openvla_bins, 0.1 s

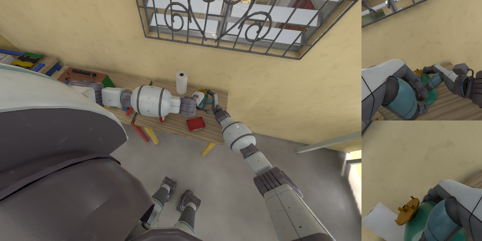R 159 -190 938, -82 -34 47, 54 -75 39, 99, tips 21 -9 153, 30 112 155, 6 109 154. L 130 -94 804, 23 35 91, -23 93 -30, 4, tips 21 -47 152, 33 -71 153, 9 -71 154. Base. Camera 833, 0 -45 -89

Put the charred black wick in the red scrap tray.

128 128 128 128 128 128 180 128 128 128 128 128 128 128 128 128 126 142 134 124 124 101 0 128 128 128 128 128 128 128 128 128 128 128 128
